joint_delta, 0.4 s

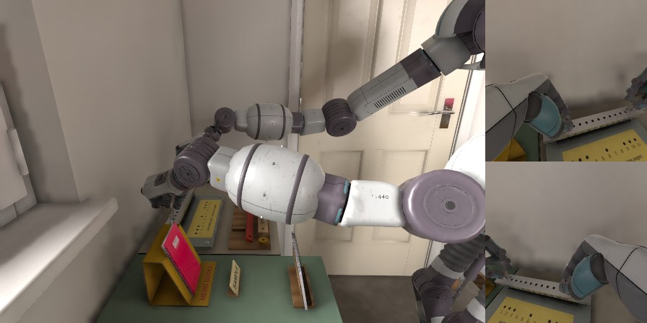R joints 58 21 -29 58 65 -50 15, 924 -137 107, 0 65 -76, 100 1 1, 0, tips 21 44 153, 25 71 155, 9 56 79. L joints 58 15 -28 63 46 -54 25, 921 67 105, 1 -53 -85, -100 -1 -1, 0, tips 21 -45 153, 24 -71 154, 9 -56 78. Torso joints 542. Base. Camera 672 771 485, 6 -94 -34, -100 -6 -2

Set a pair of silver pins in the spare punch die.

R501499500496501501497501t502512497i502488496m500500500 L500499500498500501499500t501489497i502511496m500500500 B500500500
